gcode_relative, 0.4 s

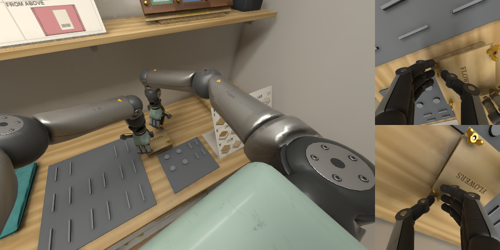R 666 -213 82, 0 0 -100, -49 87 0, 12, tips 0 -15 144, 23 15 146, 0 15 146, -23 14 146. L 557 -83 81, 1 0 -100, 86 -50 1, 11, tips 0 16 145, 23 -14 147, 0 -13 146, -23 -14 146. Base. Head -34 49. Camera 122 -45 705, 54 -37 -75, -56 -83 0

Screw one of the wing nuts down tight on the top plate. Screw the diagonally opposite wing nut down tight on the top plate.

T1 G91 G1 X-0.7 Y-1.0 Z5.1 A0.1 B0.0 C51.1 S13.0
T1 M100 (thumb) 0.0 -1.7 0.5
T2 G91 G1 X-0.6 Y-0.7 Z6.5 A-0.2 B0.1 C51.2 S13.0
T2 M100 (thumb) 0.0 1.0 -0.3
T2 M100 (middle) 0.0 -1.7 1.2
